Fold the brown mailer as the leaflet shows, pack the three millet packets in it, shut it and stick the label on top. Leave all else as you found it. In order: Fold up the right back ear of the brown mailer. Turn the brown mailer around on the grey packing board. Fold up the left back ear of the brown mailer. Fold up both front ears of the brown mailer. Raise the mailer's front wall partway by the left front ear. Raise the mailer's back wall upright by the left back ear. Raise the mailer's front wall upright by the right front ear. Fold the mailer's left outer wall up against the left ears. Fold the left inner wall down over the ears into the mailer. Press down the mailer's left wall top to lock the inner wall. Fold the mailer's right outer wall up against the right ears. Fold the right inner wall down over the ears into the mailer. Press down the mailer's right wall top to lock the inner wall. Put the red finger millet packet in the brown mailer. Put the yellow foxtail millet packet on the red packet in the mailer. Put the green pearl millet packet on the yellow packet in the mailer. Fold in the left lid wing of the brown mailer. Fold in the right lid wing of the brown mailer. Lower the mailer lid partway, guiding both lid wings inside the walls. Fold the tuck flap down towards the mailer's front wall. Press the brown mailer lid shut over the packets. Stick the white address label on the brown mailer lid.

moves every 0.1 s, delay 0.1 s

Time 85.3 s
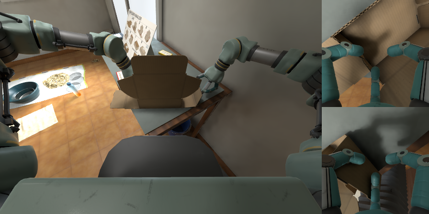C554 R555611360469595492549509413041t500471632i525515632m475514633e613546307 L477602358542591499591458497047t500532632i528485633m473484633e402523315 E500554

R472522498
R478519498
R482513499m501501500
R486507499t500499501
R489503499 Li500497501
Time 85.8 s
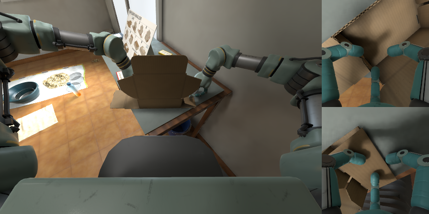C554 R544619360469595492549509413041t500472632i525515632m475514633e608551312 L477602357542591499591458497047t500532632i527485632m473484633e402523315 E500554

R492497498500500505500t500498502i501500500m499500500
R496490497500501514500t500497502
R499483496499502525500t500495502i500500499m498501500
R501479497499502534500t500495501i498500499
R501475498499503540500t500494502i498500500m497502501
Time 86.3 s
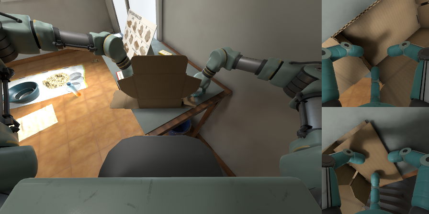C554 R541617359457590493547515413046t500470633i530516634m474515633e611554309 L477602357542591499591458497047t500532632i527484632m473484633e402523315 E500554

R501472500499503544500t500495502
R497470501499503538500t500495503i496499502m497501502
R490471501498502526500i494498501 Li499499501
R483473501497501513500t500497502i494498502m499501502
R477476500496501506500t500500501i495497502m499501501 Li499499501
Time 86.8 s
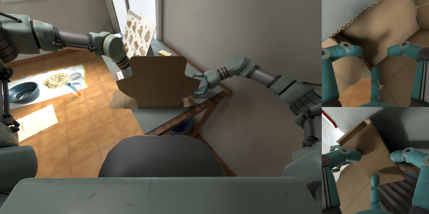C554 R540605360417556494529534411055t500463636i532519634m471517635e619566300 L477602358541591499591459497049t500532632i528483633m472484633e402523315 E500554

R475479500496500502500t500502499 Li499499501
R475481500496500501500t500503499i498498501 Li499499501m499498500
R476486500497500499500
R476493500497500497500i500499500
R475500499497499491500 Lm500499501
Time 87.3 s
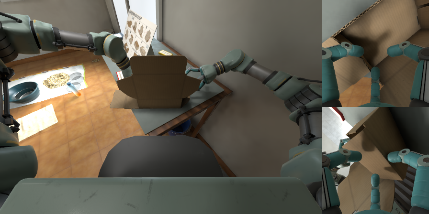C554 R531597360415552491528530409053t500465636i528517637m470517636e616565304 L477602358542591499591458497047t500532632i527484633m472484632e402523315 E500554

R475506499496497482500
R478511498496495473500t500502500m502499500e466466531
R484511499497494468500t500504499i497498499m505497498 Li500498501
R489511499497493465500t500504499m506497498
R492511498498493464500t500503499i497498499
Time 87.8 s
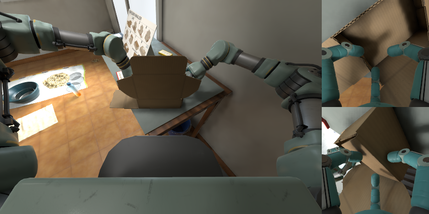C554 R522600359432572484539516409050t500467635i528516636m472516635e605555313 L477602357542591499591458497047t500532632i527485633m472484632e402523315 E500554

R492513497498491460500t500502499i498498499m502499499
R494516496497489453500t500503497i496498497m502498497
R496514496497490457500i497498496m502498497 Lm500498501
R498508497498493471500t500504498i495497496m504498497 Li500498500
R500504499t500506499i493496497m506497498
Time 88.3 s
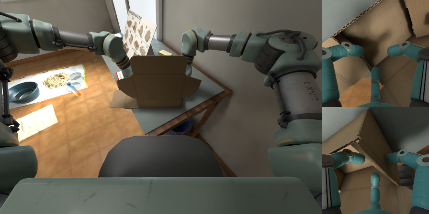C554 R521606358487596475551485416040t500472632i525515633m477513632e579537325 L477602357542591499591458497048t500532632i527485633m472484632e403523315 E500554

hold
Rt500502500i494497498m502499500 Lm501498501
Rt500499500i496498498m498501501
Rt500498501i498498499
R501501499500501502500m497502501
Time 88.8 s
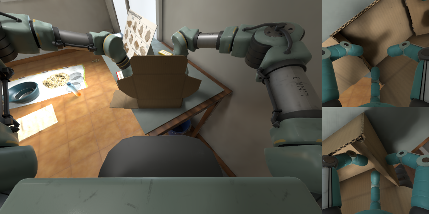C554 R522607358499597475552479417032t500477631i524514632m481511630e572535326 L477602358542591499591458497048t500532632i529484633m472484633e403523315 E500554

R506503498504503508500t500498501m498501501 Li497497500
R511506497508505514500i500499500 Lm500499501
R511510497511504514500t500502500i496497498m503498499 Li497497501
R507512497511503510500t500507498i491495496m508495496 Li498498501
R503511498510501506500t500512495i486492492m514492492
